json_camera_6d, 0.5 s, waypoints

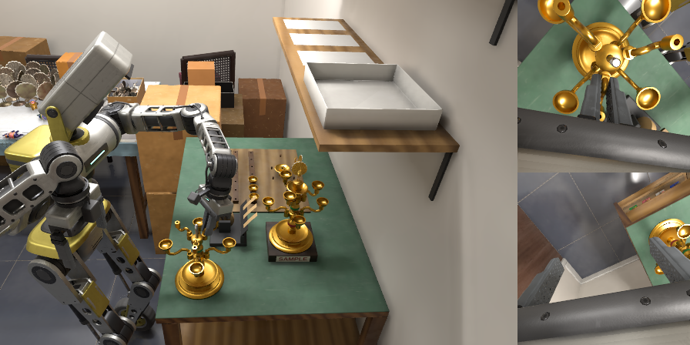R -370 148 824, -5 81 58, 21 -56 80, 110. L -146 161 1085, -26 86 44, -58 -50 64, 9. Base. Camera 966, 5 -81 -58
{"right": {"position": [-0.370, 0.148, 0.824], "rotation": [-0.977, -0.159, 0.142, 0.208, -0.563, 0.800], "gripper": 0.110}, "left": {"position": [-0.146, 0.161, 1.085], "rotation": [-0.768, 0.089, -0.634, -0.584, -0.504, 0.636], "gripper": 0.009}, "base": [0.000, 0.000, 0.000]}

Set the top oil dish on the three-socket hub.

{"right": {"position": [-0.370, 0.148, 0.824], "rotation": [-0.977, -0.159, 0.142, 0.208, -0.563, 0.800], "gripper": 0.110}, "left": {"position": [-0.143, 0.152, 1.081], "rotation": [-0.768, 0.089, -0.634, -0.584, -0.503, 0.637], "gripper": 0.022}, "base": [0.000, 0.000, 0.000]}
